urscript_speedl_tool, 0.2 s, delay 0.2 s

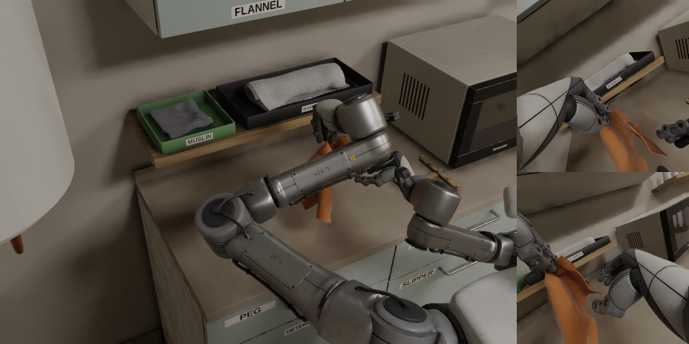R 250 780 1029, -76 46 45, 42 -18 89, 38, tips 14 24 134, 25 78 136, 6 78 135, -12 78 132. L 165 699 1058, -4 95 32, 37 31 -88, 0, tips 18 -45 133, 27 -56 136, 9 -54 136, -11 -51 132. Base. Camera 996, 0 61 80, 100 1 0

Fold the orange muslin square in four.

speedl(in_tool([0.001, 0.004, 0.006, 0.00, 0.00, 0.00]), a=5) # right
rq_move(162) # right
set_thumb([0.000, 0.000, 0.000]) # right
set_index([0.000, 0.000, 0.000]) # right
set_middle([0.000, 0.000, 0.000]) # right
set_ring([0.000, 0.000, 0.000]) # right
speedl(in_tool([0.000, 0.000, 0.000, 0.00, 0.00, 0.00]), a=5) # left
rq_move(255) # left
set_thumb([0.000, 0.000, 0.000]) # left
set_index([0.000, 0.000, 0.000]) # left
set_middle([0.000, 0.000, 0.000]) # left
set_ring([0.000, 0.000, 0.000]) # left
set_base([0.000, 0.000, 0.00])
